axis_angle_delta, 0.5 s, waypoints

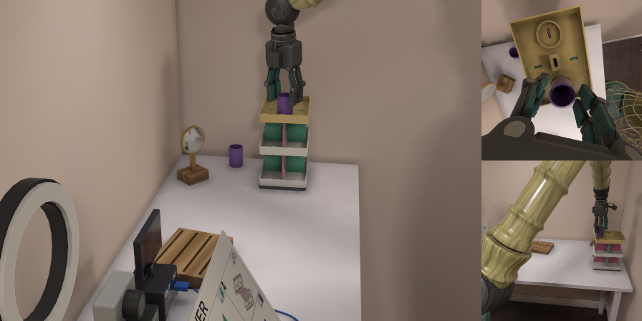R 744 -467 263, -2 -9 -100, -96 27 0, 56. Base. Camera 280 1058 765, 33 -86 -40, -93 -36 0

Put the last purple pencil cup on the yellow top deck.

position: 4.5 -2.2 4.2; rotation: 0.01 0.03 1.00 2.9; gripper: 5.9
base: 0.0 0.0 0.0
